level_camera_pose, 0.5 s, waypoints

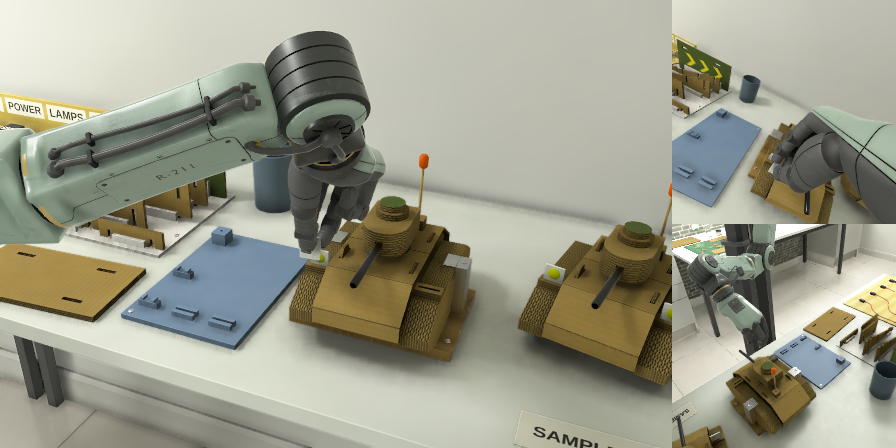R -18 361 662, -16 98 15, 39 -7 92, 0, tips 19 47 148, 31 63 150, 8 66 149, -13 50 68. Camera 1354, 1 47 88, 100 -2 0
R496590415484598515539493592000t500500500i500500500m500500500r500500500

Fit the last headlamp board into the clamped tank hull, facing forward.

R521585414483598513538494592000t501512496i499494498m499496497r500501499
